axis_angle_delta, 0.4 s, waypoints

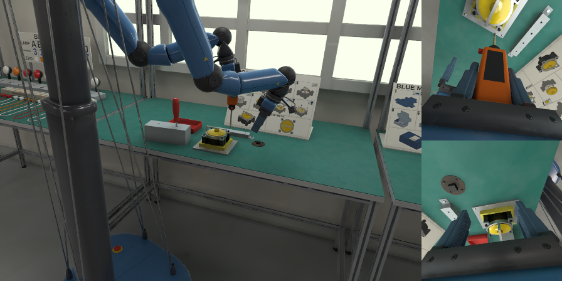R 475 -334 123, -12 36 -92, -95 -30 0, 80. L 469 -211 236, 15 -21 -97, 81 58 0, 46. Base. Camera -590 -914 567, 73 56 -40, 62 -78 3

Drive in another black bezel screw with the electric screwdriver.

right position: -0.1 0.1 0.1; rotation: -0.78 -0.62 0.10 0.1
left position: 0.4 1.2 -1.9; rotation: 0.19 -0.35 0.92 0.3; gripper: 3.7
base: 0.0 0.0 0.0
